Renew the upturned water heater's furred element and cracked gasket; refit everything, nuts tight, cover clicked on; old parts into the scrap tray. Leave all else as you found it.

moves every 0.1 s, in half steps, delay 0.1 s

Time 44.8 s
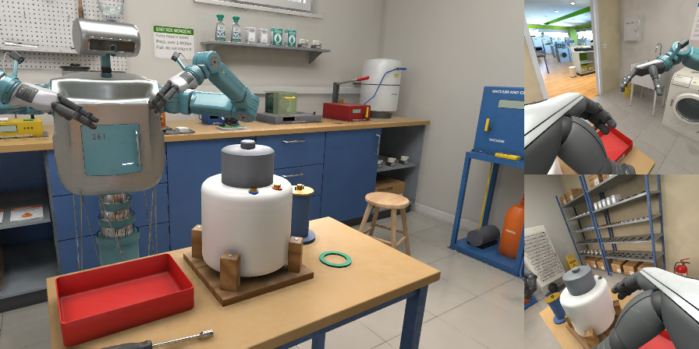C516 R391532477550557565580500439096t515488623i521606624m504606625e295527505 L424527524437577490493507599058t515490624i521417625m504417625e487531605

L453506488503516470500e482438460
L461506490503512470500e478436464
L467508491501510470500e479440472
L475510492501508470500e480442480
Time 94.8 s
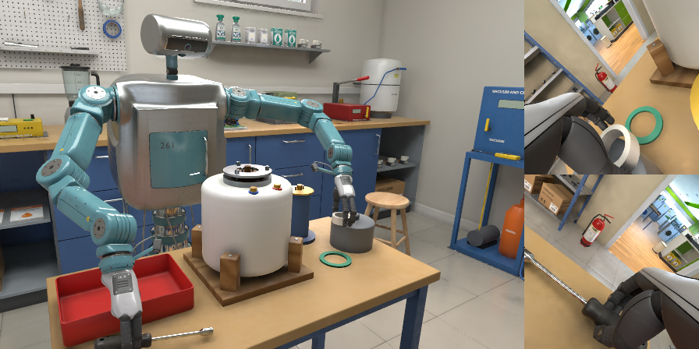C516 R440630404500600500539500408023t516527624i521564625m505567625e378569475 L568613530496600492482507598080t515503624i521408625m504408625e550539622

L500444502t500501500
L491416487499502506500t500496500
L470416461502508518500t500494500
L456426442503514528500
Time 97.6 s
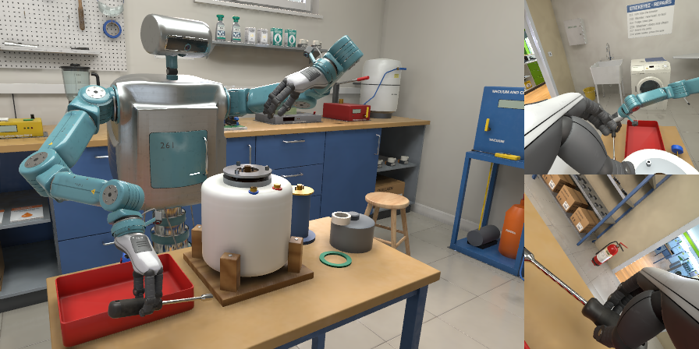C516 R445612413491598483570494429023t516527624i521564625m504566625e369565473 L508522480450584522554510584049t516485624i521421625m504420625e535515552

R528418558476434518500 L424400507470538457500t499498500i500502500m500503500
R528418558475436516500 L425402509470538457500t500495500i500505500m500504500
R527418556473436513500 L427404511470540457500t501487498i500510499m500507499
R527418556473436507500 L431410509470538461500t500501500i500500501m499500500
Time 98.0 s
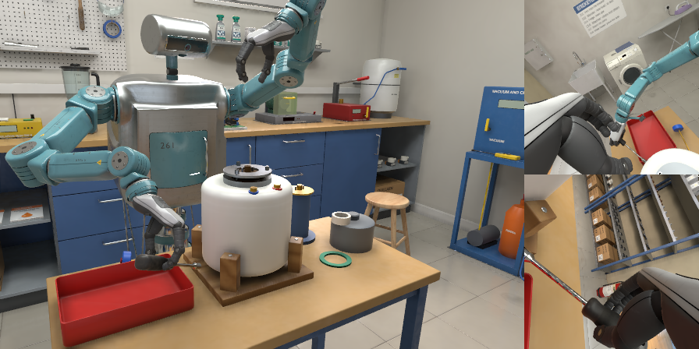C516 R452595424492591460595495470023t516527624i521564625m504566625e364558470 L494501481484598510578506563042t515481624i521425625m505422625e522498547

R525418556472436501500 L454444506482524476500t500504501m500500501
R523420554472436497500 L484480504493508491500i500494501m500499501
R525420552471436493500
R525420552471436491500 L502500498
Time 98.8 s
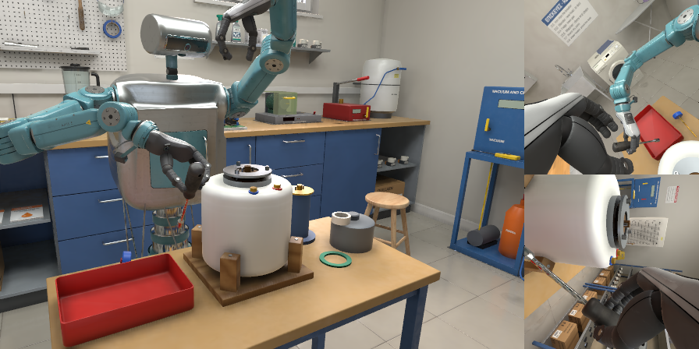C516 R464560446548565442579495561023t516527624i521564625m504566625e355545468 L486492482500600500586500551044t515482625i521424626m504424625e511488546

R522422544482436478500t500526491i500482493
R524420544485436473500
R526420544489434471500
R526422544491434469500
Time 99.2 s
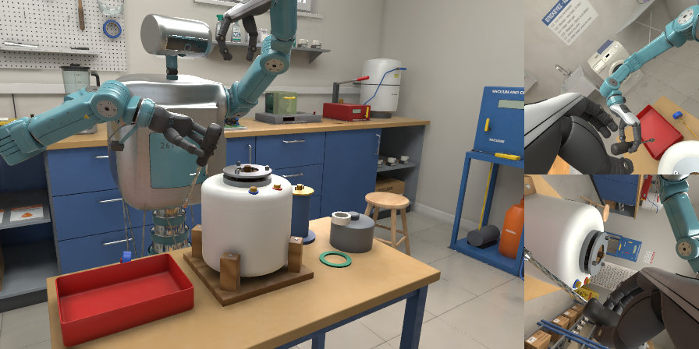C516 R470543456581548465542495590023t515527624i522563625m504566625e359545467 L486492482500600500586500551044t515482625i521424626m504424625e511488546

R526422544493434467500
R528422544495436466500
R530424543495436468500
R535434547495436468500e613464507
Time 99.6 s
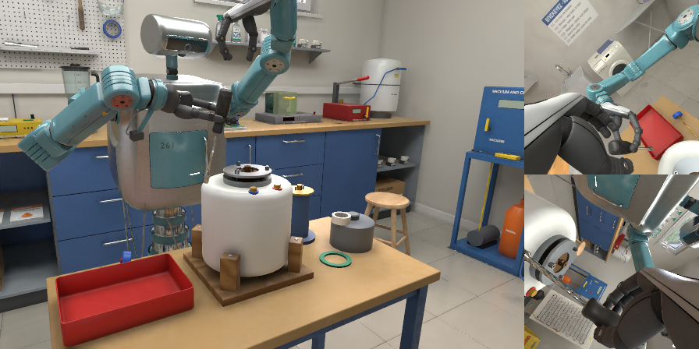C516 R477525467596525507494495600023t515527624i522563625m504566625e376546466 L486492482500600500586500551044t515482625i521424626m504424625e511488546

R542458558501436470500e617466521
R544482564505440473500
R530496545506462483500
hold
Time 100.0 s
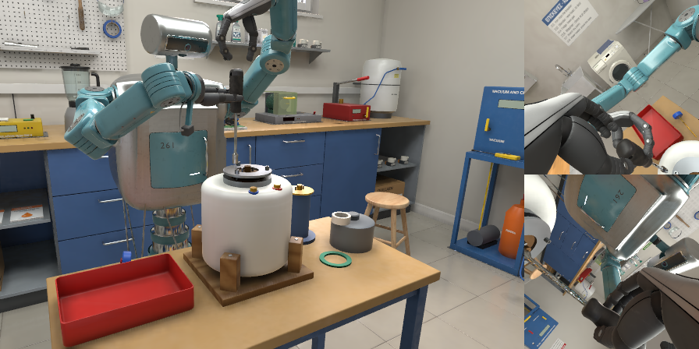C516 R485517480587505549451500587023t515527624i522563625m504566625e401540469 L486492482500600500586500551044t515482625i521424626m504424625e511488546

hold
hold
hold
Rt502526491i498483494 L500536498498500498500e537520511
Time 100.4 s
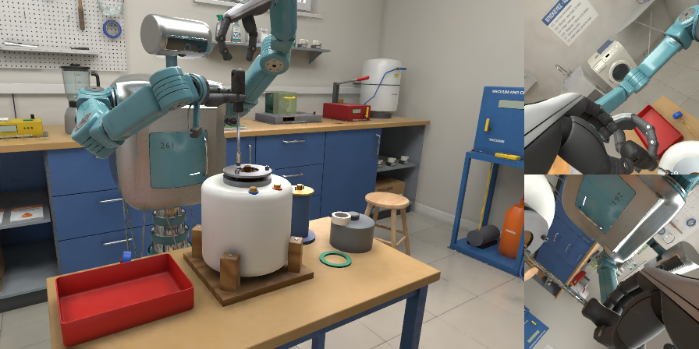C516 R485517481586504550450500586023t515527624i522563625m504566625e404540471 L486492482500600500586500551044t515482625i521424626m504424625e511488546

R500500500 L497572494496500496500e566542518
L500580496
L500562498
L500534500
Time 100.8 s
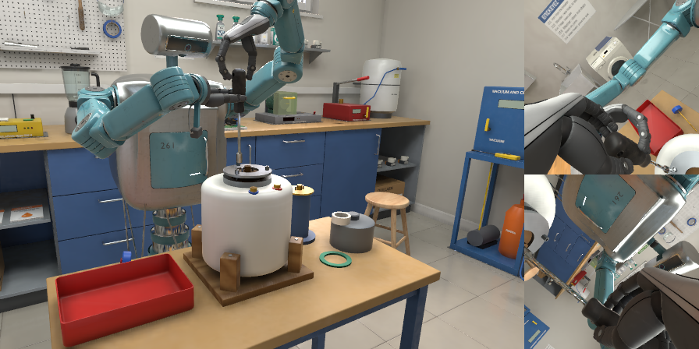C516 R486517481586504550450500586023t515527624i521563625m504566625e404540471 L486505481502600498586500551044t515482625i521424626m504424625e521494548

L500512500
hold
Lt500495500i500504500m500503500
Lt500493500i500506500m500505500
Lm500505500
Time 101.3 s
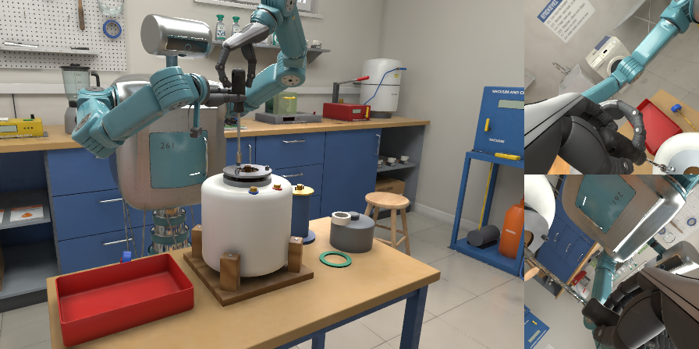C516 R486517481586504550450500586023t515527624i521563625m504566625e404540471 L486507481502600498586500551043t515482625i521424626m504424625e523497549

Lt500495500i500506500m500505500
Lt500495500i500506500m500505500
Lt499500500i500506500m500505500
Lt500501500i500506500m500505500
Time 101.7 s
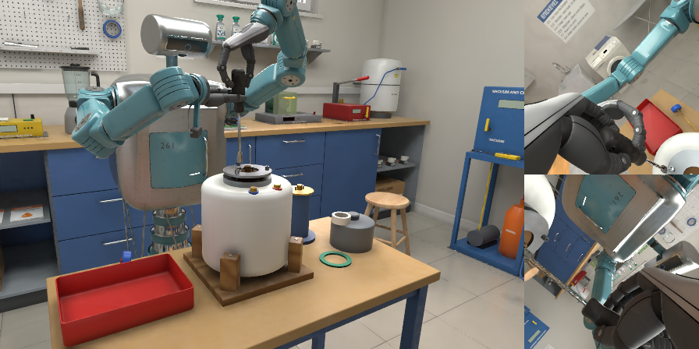C516 R485517481586504550450500586023t515527624i521563625m504566625e404540471 L486507481501600498586500551029t515475625i521432626m504430625e523497549

Li500501500m500505500
Lm500505500
Lm500505500
Lt500492498i500506498m500502499
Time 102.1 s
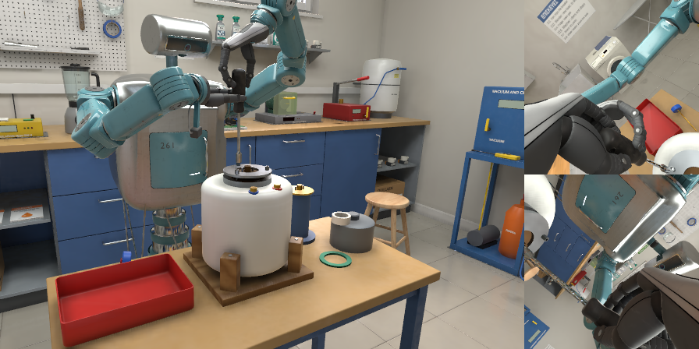C516 R486517481586504550450500586023t515527624i521563625m504566625e404540471 L486507481501600498586500551027t515477625i521434626m504436626e523497549

Lt501482496i499512497m500504498
Lt502474492i499517494m500507496
Rt503526491
Lt502475492i499517494m500508496
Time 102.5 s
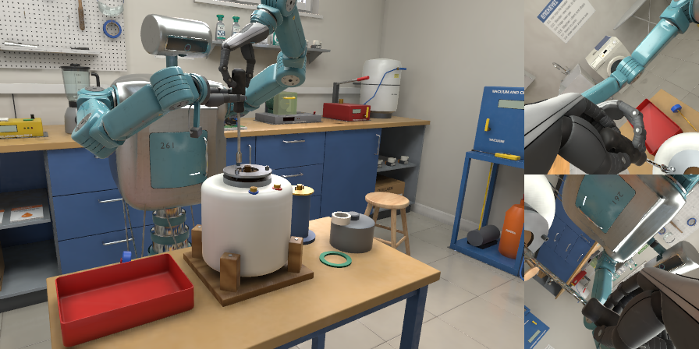C516 R486517481586504550450500586023t515527624i521563625m504566625e404540471 L486507481501600498586500551023t515474624i521436625m504437625e523497549

Lm500508497
hold
hold
Rt502520494i499487496m500491497
Rt500507499i500495499m500497499
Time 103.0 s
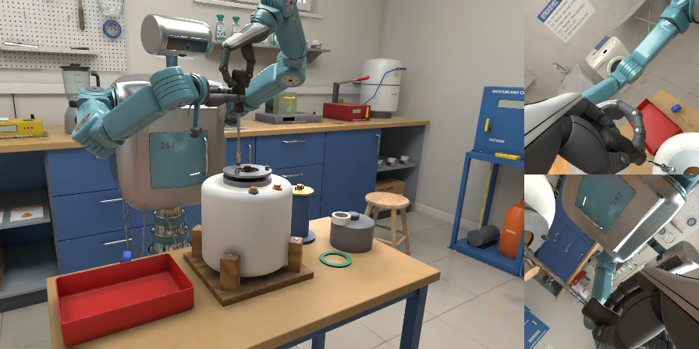C516 R486517481586504550450500586023t516527624i521563625m504566625e404540471 L486507481501600498586500551022t515474624i520436625m504437625e523497549

Rt500499500i500501500m500501500
Rt500499500i500501500m500501500
Rt500499500i500502500m500502500
Rt500498500i500502500m500502500
Rt500495500i500507500m500506500
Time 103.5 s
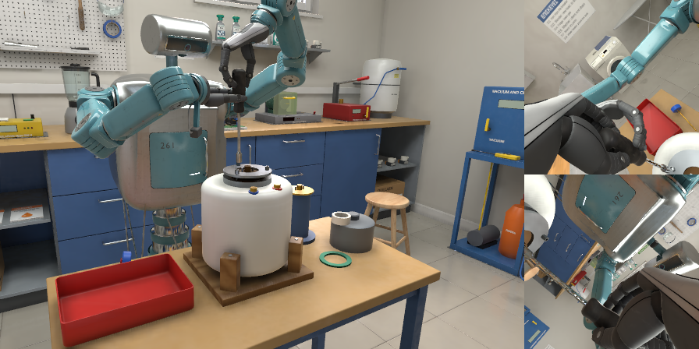C516 R486517481586504550450500586028t516524624i521565625m504568625e404540471 L486507481501600498586500551022t515474624i520436625m504437625e523497549

Ri500507500m500505500
Rt499497500
Rm500501500
R496500498t499499500i500503500m500502500
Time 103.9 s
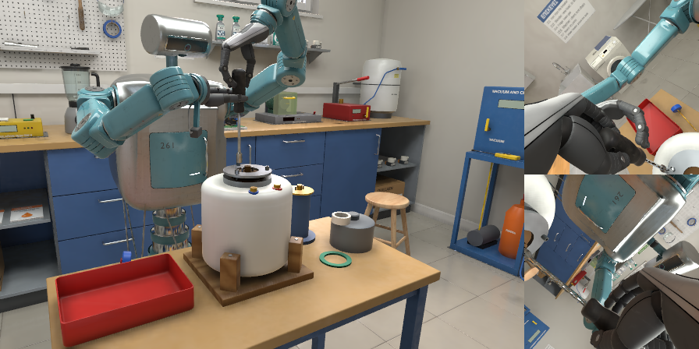C516 R486517481586504550450500586038t516520624i521572625m504573625e404540471 L486507481501600498586500551022t515474624i520436625m504437625e523497549

R476500484t500497500i500505500m500504500
R453498470t500497500
R440498464
R440498464498502504500e454498484 L500500502500498500500
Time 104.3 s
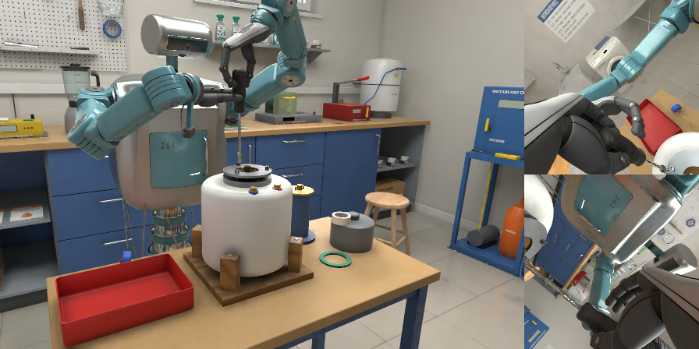C516 R481517478586504550450500587044t515518624i522577625m504577625e401540469 L486507481501600498586500551022t515474624i520436625m504437625e523497549

R453504466494518521500 L502504504502490502500
R465510469488536539500 L503510506504482504500
R471516473487546549500 L500510504504486504500
R475516472487548551500 L500506502
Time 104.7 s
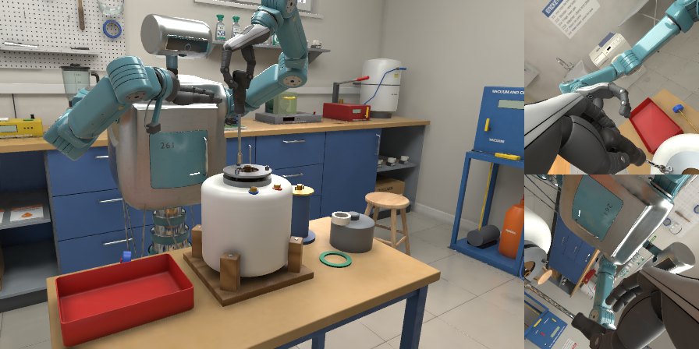C516 R470518470591519538462497592046t515517624i522578625m504577625e389540466 L486508482500600499582500557022t515474624i520436625m504437625e525498550

R477516470489548551500 L500506500500498500500
R477516470493548551500e449454493 L500506500
R479516472499546550500 L500506500
R481516472503544548500 L500504500
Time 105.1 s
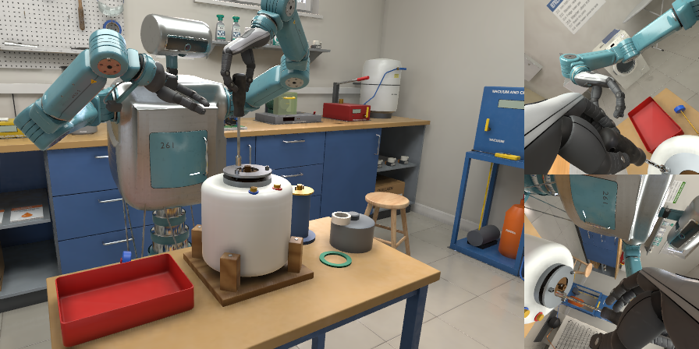C516 R465523463584554504498496600046t515517624i522578625m504577625e376533464 L486510482500600500581500559022t515474624i520436625m504437625e527499551

R488510481503528532500
R495504492 L500500500
hold
hold
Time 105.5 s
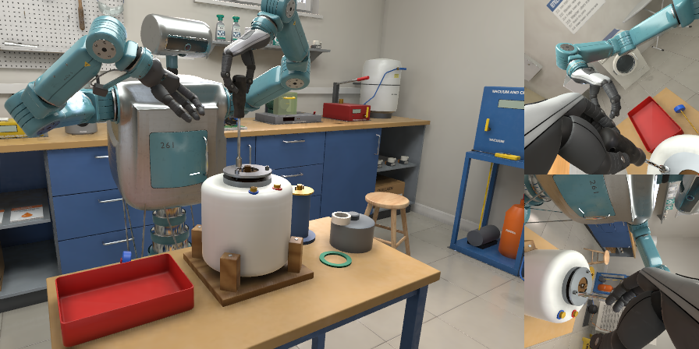C516 R462526459568572489520496598046t515517624i522578625m504577625e373527463 L486511482500600500581500559022t515474624i520436625m504437625e527499551

hold
hold
R495506488506520520500
R490514477512540541500 L500500500
R496516476517546549500
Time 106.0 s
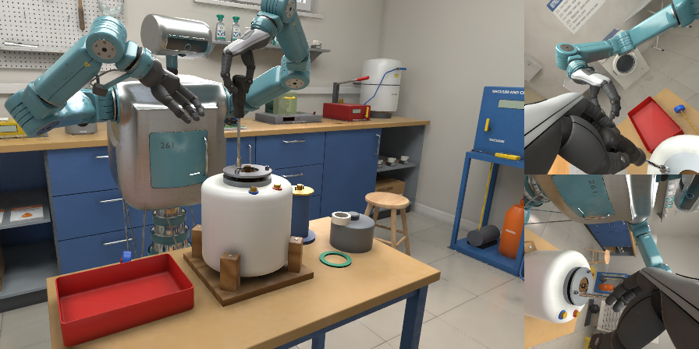C516 R461527458564576487525496597046t515517624i522578625m504577625e373526463 L486511482500600500581500559022t515474624i520436625m504437625e527499551

R506518481523546548500
R519516486526546546500
R529516491530548541500e553466509
R540514498534548539500
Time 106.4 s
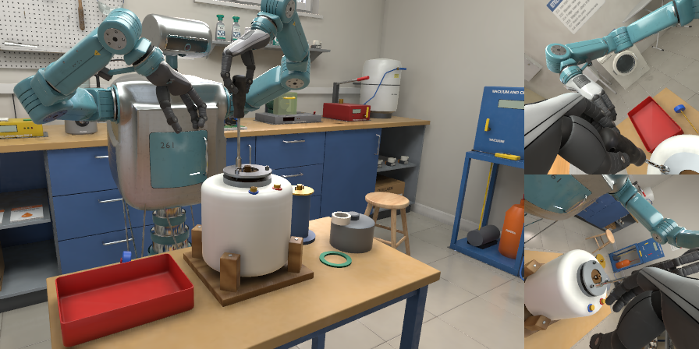C516 R460531453529595486557495582046t515517624i522578625m504577625e380519464 L486511482500600500581500559022t515474624i520436625m504437625e527499551

R549514503538548537500
R553516507539546532500
R551516505541546530500
R549516505545546526500
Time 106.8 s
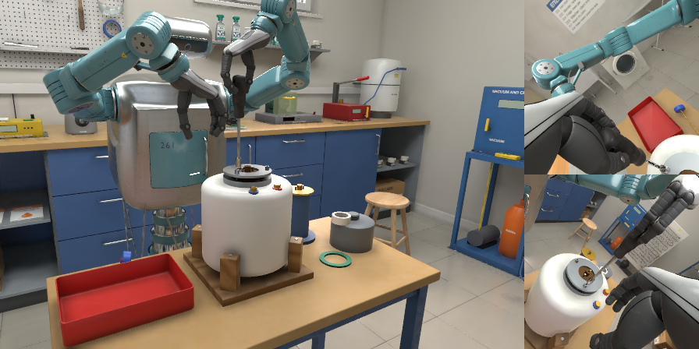C516 R469535454501600508583495556046t515517624i522578625m504577625e395514468 L486511482500600500581500559022t515474624i520436625m504437625e527499551

R549518503546546520500
R547520504548546516500
R545518504549546511500
R543520504551548507500 Lt501476493
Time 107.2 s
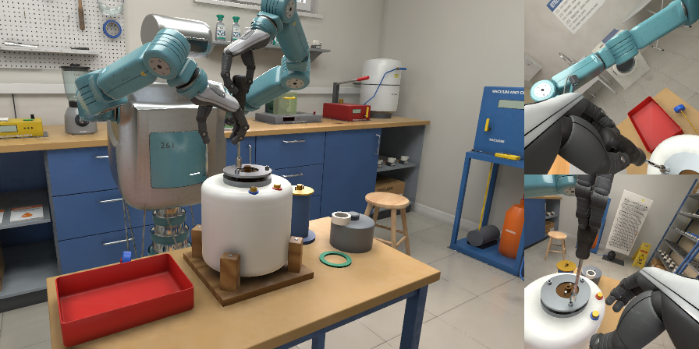C516 R479538456494590543597495524046t515517624i522578625m504577625e408516473 L486511482500600500581500559022t515474624i520436625m504437625e527499551

R543520504553548505500
R541522504553548503500e465552475
R539518504549546503500
R522512504530528503500
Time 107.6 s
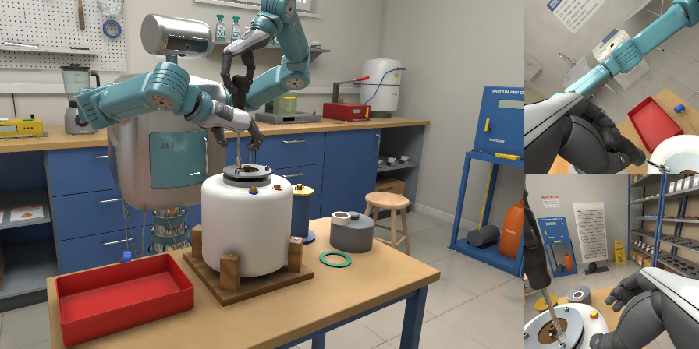C516 R489541458511568573599497487046t515517624i522578625m504577625e407525471 L486511482500600500581500559023t514474624i520436625m504437625e527499551

R508504501512510499500
hold
hold
hold
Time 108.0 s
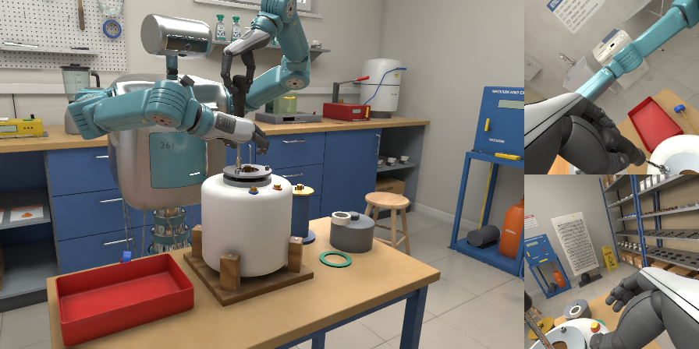C516 R492542459521557579597500475046t515517624i522578625m504577625e403529469 L486511482500600500581500559023t514475624i520436625m504437625e527499551

R500500500
hold
L498500500
L498502500
L496504500
Lt503475492i500516495
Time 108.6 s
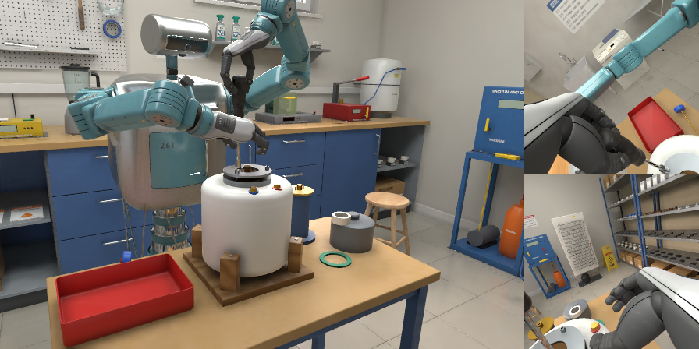C516 R492542459521557579597500475046t515517624i522578625m504577625e403529469 L486511482500600500581500559023t514475624i520436625m504437625e527500551

L498502502
hold
L500502500
hold
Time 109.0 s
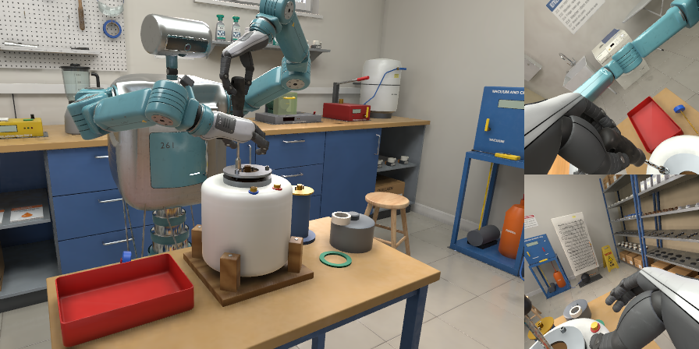C516 R492542459521557579597500475046t515517624i522578625m504577625e403529469 L485512482500600500581500559023t514474624i521436626m504437625e527500551

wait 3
L498500500
hold
L498500500
L498502500
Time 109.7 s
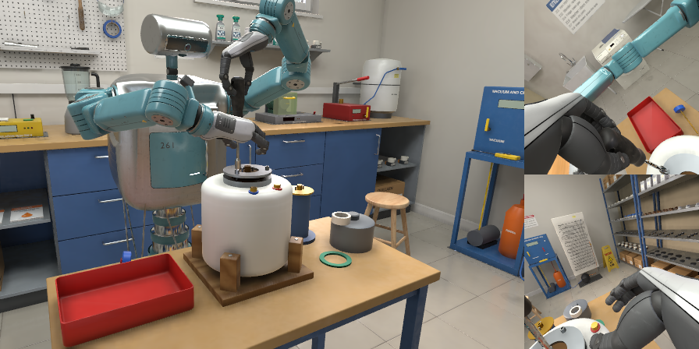C516 R492542459521557579597500475046t515517624i522578625m504577625e403529469 L485512482500600500581500559022t514474624i521436626m504437625e527500551

L498504500
L500506500
L500506500500498500500
L500506498500480500500
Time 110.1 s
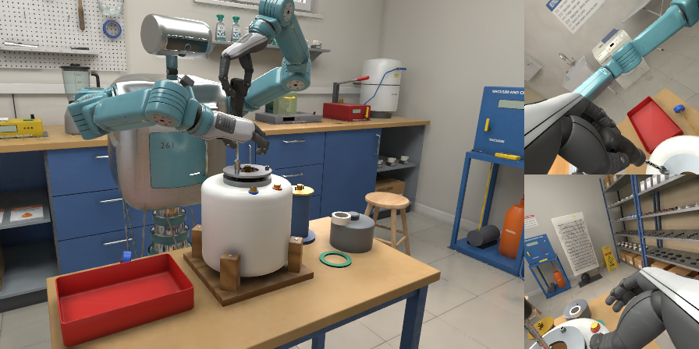C516 R492542459521557579597500475046t515517624i522578625m504577625e403529469 L485513482500600500581500559022t514474624i521436626m504437625e528501551

L502506498500458500500t504472491i499519493m501509496
L504508498500440500500t505469489i499521492m501510496e520478538
L504508498500430500500t505466487i499523491m501511495
L502504498500426500500
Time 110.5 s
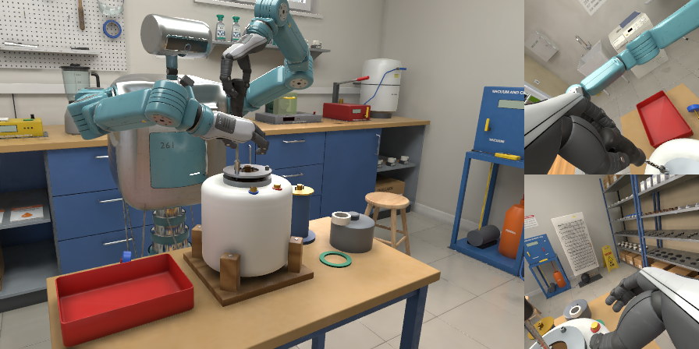C516 R492542459521557579597500475046t515517624i522578625m504577625e403529469 L485513482500600500563500578022t514474624i520436626m504437625e531498555

L500498498500430500500
L502498498500454500500t507469489i500520493m500511496
Lt511466487i500520492m500513495
Lt514466487
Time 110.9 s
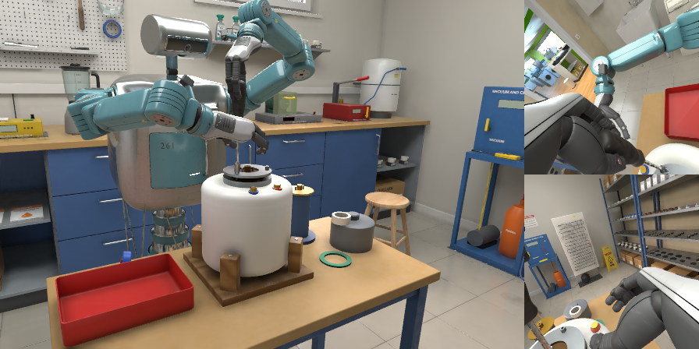C516 R492542459521557579597500475046t515517624i522578625m504577625e403529469 L485514481500600500522500597022t508474624i520439625m504436625e530492560

hold
hold
L500498500t515465487
hold
L500496500
Lt516465486
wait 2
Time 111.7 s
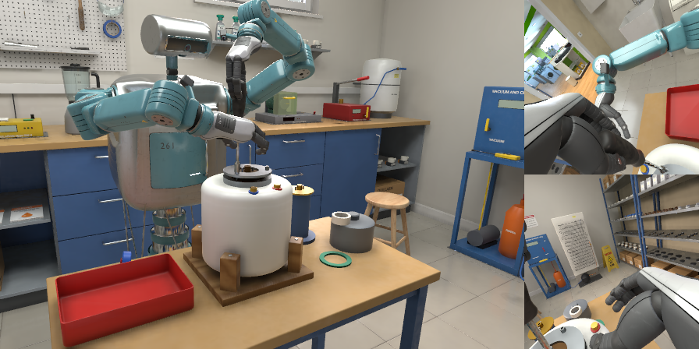C516 R492542459521557579597500475046t515517624i522578625m504577625e403529469 L486514481500600500522500598022t509474624i520439625m504436625e530492560

L500498500t518452475i500528486m501518492
L500500500t515458481i500525488m501516493
Lt505485497i500509497m500506498
Lt500501500i499499500m500499500
Lt500502500i499498500
Lt501502500i499497500m500498500
Lt501502500i500497500m500498500
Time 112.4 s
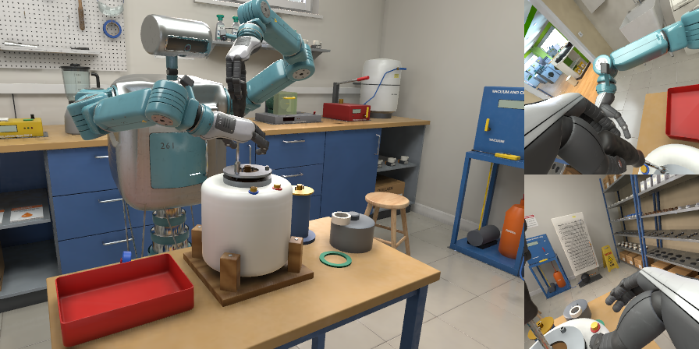C516 R492542459521557579597500475046t515517624i522578625m504577625e403529469 L486514481500600500521500598026t508477624i520437625m504434626e530492560

Lt502504500i500493500m500494500
Lt504503500i501493500m500494500
Lt505501500m500496500
Lt505498500
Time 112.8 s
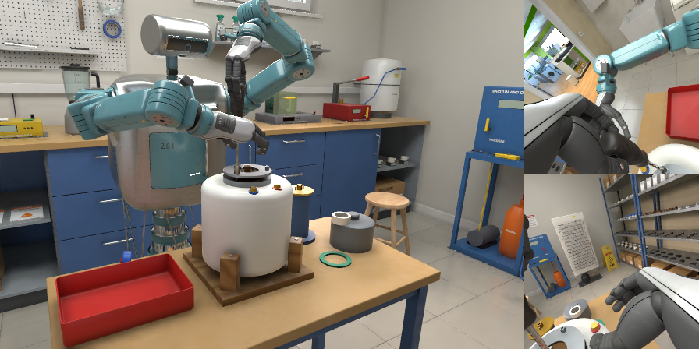C516 R492542459521557579597500475046t515517624i522578625m504577625e403529469 L486514481500600500521500598036t511480624i520430625m504429626e530492560

L502502500500500504500
L506502501507502531500
L514504503514504561500
L518506502515506575500
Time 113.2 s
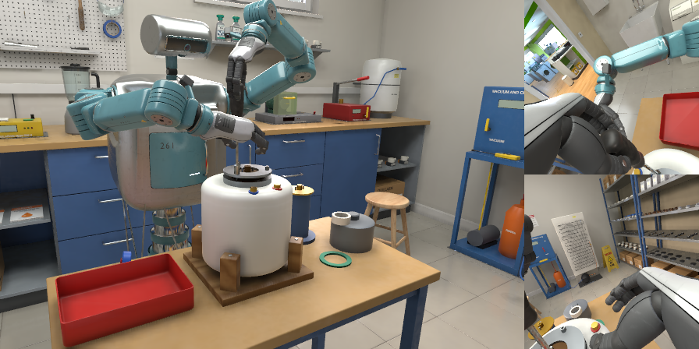C516 R492542459521557579597500475046t515517624i522578625m504577625e403529469 L486514482485599504522500598035t514478624i521429625m504428626e532495560

L518506500515504571500t501497500i500502500m500504499e532568503
L510502501510502545500t501495500i500505500m500506499e518542504
L502500500504502518500m500506500e506514503
Lt500496500i501505500m500505500
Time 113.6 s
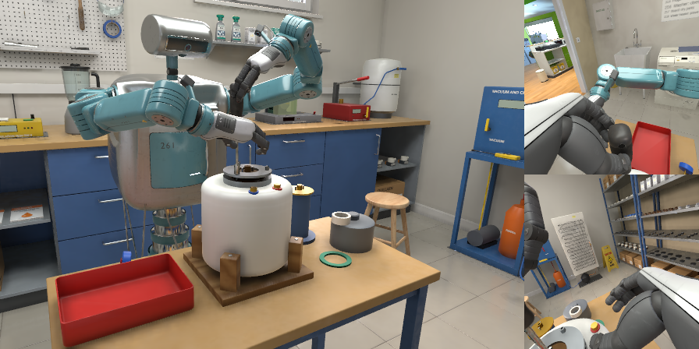C516 R492542459521557579597500475046t515517624i522578625m504577625e403529469 L487514482447584513525500597028t515475624i521432625m504432625e538507560

Lt500501500i501500500m500505500
Lm500505500
Lt500499500i500501500m501500500
Lt502476493i499515496m501505497
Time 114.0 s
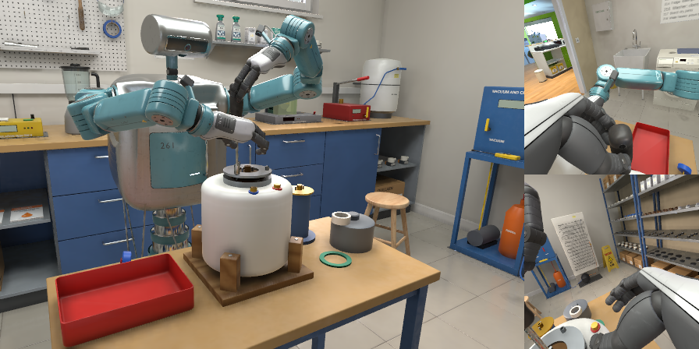C516 R492542459521557579597500475046t515517624i522578625m504577625e403529469 L487515482447584514525500597027t515476625i522433625m504437626e538507560

Lt504460484i499525491m501511495
Lt504464485i499523491
Lt505462482i498526489m500513494
L500494500500498500500t505462482i497527488m500514493
